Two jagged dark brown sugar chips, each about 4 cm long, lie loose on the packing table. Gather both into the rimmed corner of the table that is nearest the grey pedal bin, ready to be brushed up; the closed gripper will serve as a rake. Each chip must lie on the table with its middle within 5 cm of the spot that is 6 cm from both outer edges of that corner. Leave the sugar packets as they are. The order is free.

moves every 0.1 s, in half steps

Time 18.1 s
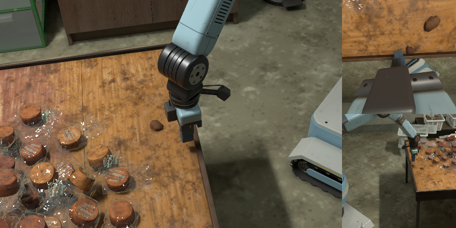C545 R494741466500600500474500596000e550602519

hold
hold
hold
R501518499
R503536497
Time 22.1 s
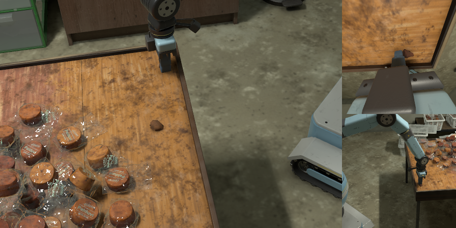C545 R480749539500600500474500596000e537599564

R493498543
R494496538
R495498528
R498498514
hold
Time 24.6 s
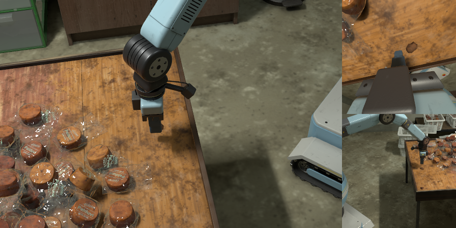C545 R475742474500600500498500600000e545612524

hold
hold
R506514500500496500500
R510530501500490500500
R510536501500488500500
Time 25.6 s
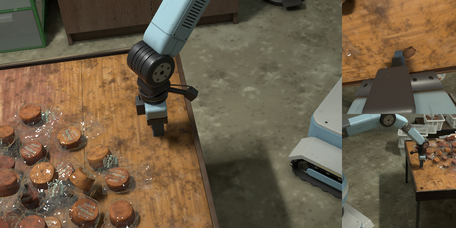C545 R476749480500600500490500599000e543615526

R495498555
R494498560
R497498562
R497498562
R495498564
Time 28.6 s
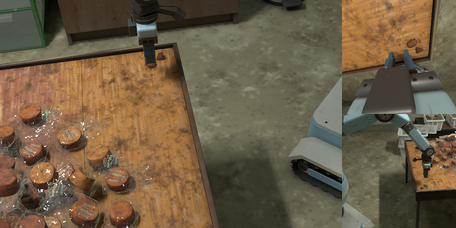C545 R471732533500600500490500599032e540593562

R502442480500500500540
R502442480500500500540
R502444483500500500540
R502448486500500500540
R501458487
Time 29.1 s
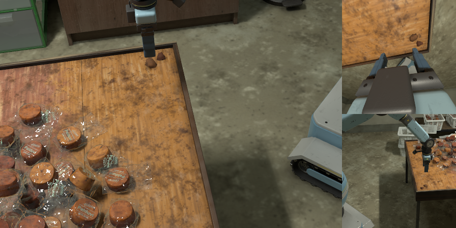C545 R471718528500600500490500599077e544583561

R502470489
R503484494
hold
R500498500
hold
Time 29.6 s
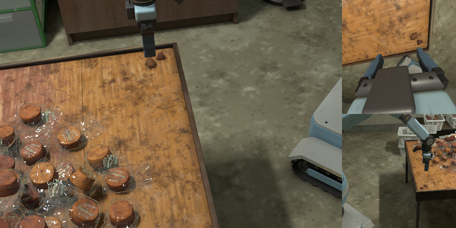C545 R471716527500600500490500599094e546581560

hold
hold
hold
hold
hold
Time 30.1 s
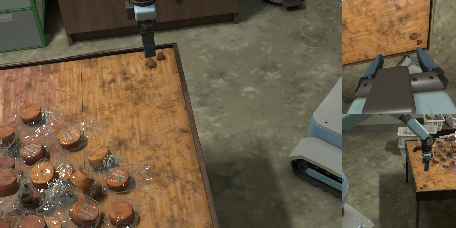C545 R471716527500600500490500599094e546581560

hold
hold
hold
hold
hold
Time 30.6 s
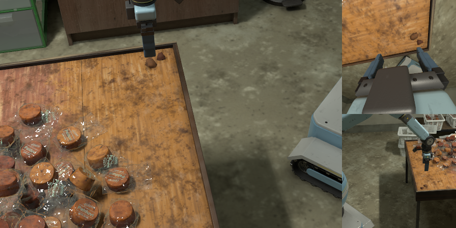C545 R471716527500600500490500599094e546581560

hold
hold
hold
hold
hold
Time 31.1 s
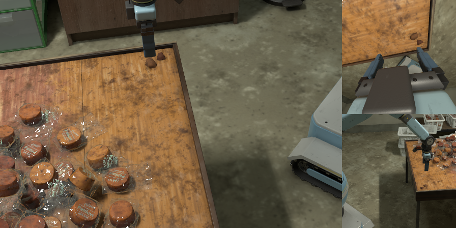C545 R471716527500600500490500599094e546581560

done
